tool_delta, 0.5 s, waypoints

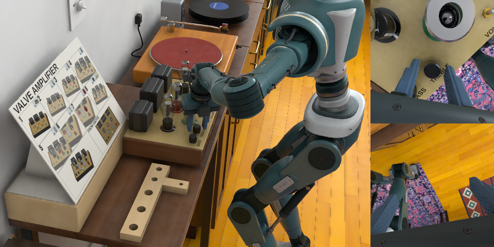R 412 776 2104, 0 100 0, 41 0 91, 110. L 78 993 1487, -5 99 17, 96 -1 29, 39. Base. Camera 1848, 2 55 83, 100 -4 0

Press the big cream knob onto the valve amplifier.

R500500500 L563482385508505460512 B500500500
